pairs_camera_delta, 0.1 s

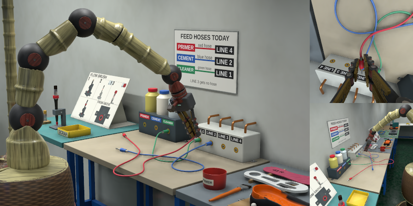R 170 125 2112, 37 87 34, -77 8 63, 14. Base. Camera 617, -1 -98 -18

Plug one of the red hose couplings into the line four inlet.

position x=+44 y=+18 z=-43 rotation rx=+0.5 ry=+5.4 rz=+6.6 grip=-14 | base forward=+0 left=+0 turn_left=+0.0
